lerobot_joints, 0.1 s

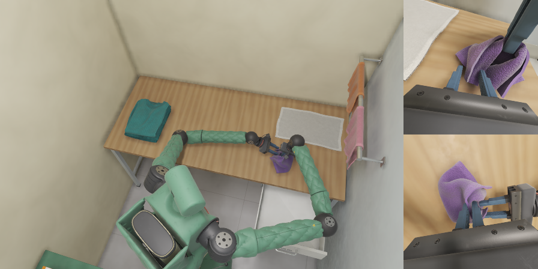R joints 78 35 -82 93 -88 83 -150, 815 -79 914, -11 23 -97, -42 87 25, 8. L joints 48 35 -60 100 66 -38 169, 843 -9 856, 43 -75 -50, -87 -50 0, 38. Torso joints 668. Base. Camera -103 -501 2698, 31 44 -84, 72 -69 -10
{"right_j1.pos": 77.5, "right_j2.pos": 35.2, "right_j3.pos": -82.3, "right_j4.pos": 92.8, "right_j5.pos": -87.9, "right_j6.pos": 83.2, "right_j7.pos": -149.6, "right_grip.pos": 7, "left_j1.pos": 47.7, "left_j2.pos": 35.4, "left_j3.pos": -60.0, "left_j4.pos": 100.3, "left_j5.pos": 66.1, "left_j6.pos": -37.8, "left_j7.pos": 169.4, "left_grip.pos": 34, "t1.pos": 668.2, "forward.pos": 0.0, "left.pos": 0.0, "turn_left.pos": 0.0}

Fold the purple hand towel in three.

{"right_j1.pos": 77.4, "right_j2.pos": 35.3, "right_j3.pos": -82.1, "right_j4.pos": 92.8, "right_j5.pos": -87.7, "right_j6.pos": 83.1, "right_j7.pos": -149.7, "right_grip.pos": 4, "left_j1.pos": 47.7, "left_j2.pos": 35.3, "left_j3.pos": -59.9, "left_j4.pos": 100.3, "left_j5.pos": 66.1, "left_j6.pos": -37.8, "left_j7.pos": 169.4, "left_grip.pos": 28, "t1.pos": 668.2, "forward.pos": 0.0, "left.pos": 0.0, "turn_left.pos": 0.0}
